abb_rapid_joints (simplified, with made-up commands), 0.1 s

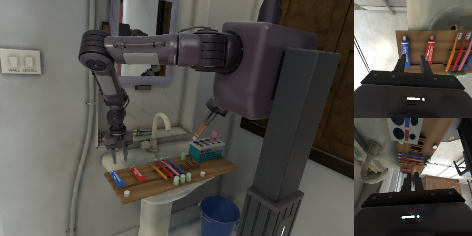R joints 49 69 -71 119 -53 7 29, 379 -128 241, 1 63 -78, -97 -17 -15, 9. L joints 83 57 -124 93 -46 -1 -61, 429 308 101, 0 -11 -99, -12 -99 11, 37. Torso joints 829. Base. Camera -432 693 623, 75 -58 -31, -58 -81 11
T_ROB_R: MoveAbsJ [49.4,68.9,-70.6,118.6,-52.6,7.2,28.8], v10, fine, tool0;
T_ROB_R: g_MoveTo 8.6;
T_ROB_L: MoveAbsJ [83.0,56.7,-124.0,93.2,-46.5,-0.9,-61.4], v10, fine, tool0;
T_ROB_L: g_MoveTo 36.7;
Set_torso [829.2];
Set_base [0.0,0.0,0.0];

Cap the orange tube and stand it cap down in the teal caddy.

T_ROB_R: MoveAbsJ [56.8,64.9,-72.6,117.9,-63.8,0.1,12.2], v300, fine, tool0;
T_ROB_R: g_MoveTo 7.6;
T_ROB_L: MoveAbsJ [78.5,52.9,-121.4,87.8,-48.6,-5.1,-57.5], v300, fine, tool0;
